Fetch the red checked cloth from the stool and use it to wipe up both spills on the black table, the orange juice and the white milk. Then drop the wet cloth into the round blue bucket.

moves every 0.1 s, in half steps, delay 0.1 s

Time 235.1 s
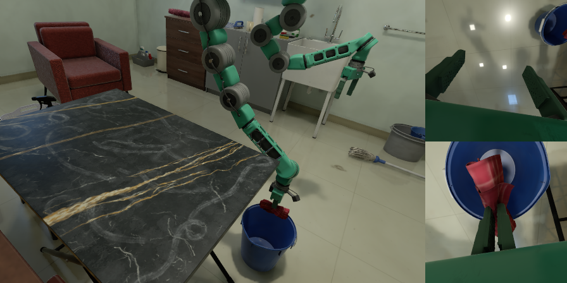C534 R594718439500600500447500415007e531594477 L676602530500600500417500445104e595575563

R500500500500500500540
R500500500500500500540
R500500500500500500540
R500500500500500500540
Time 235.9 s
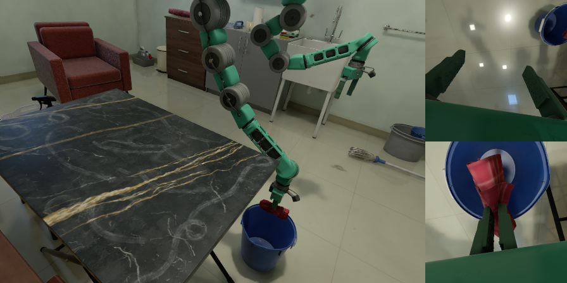C534 R594718439500600500447500415015e531594477 L676602530500600500417500445104e595575563

R500500500500500500540
R500500500500500500540
R500500500500500500540
R500500500500500500540
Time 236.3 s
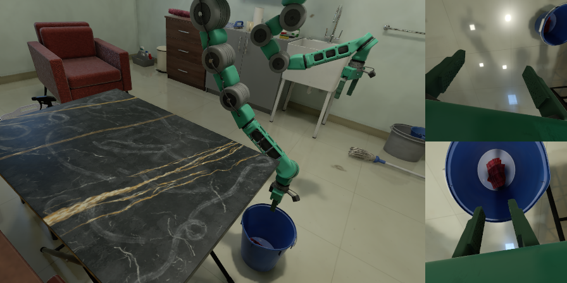C534 R594718439500600500447500415050e531594477 L676602530500600500417500445104e595575563

hold
hold
hold
hold
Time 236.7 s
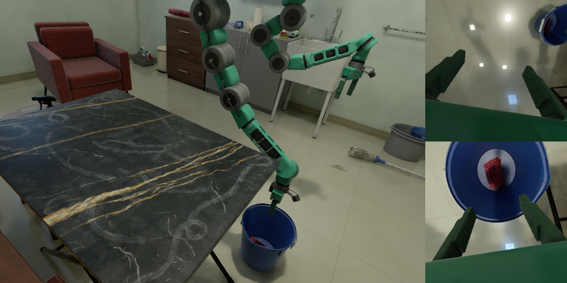C534 R594718439500600500447500415081e531594477 L676602530500600500417500445104e595575563

hold
hold
hold
hold
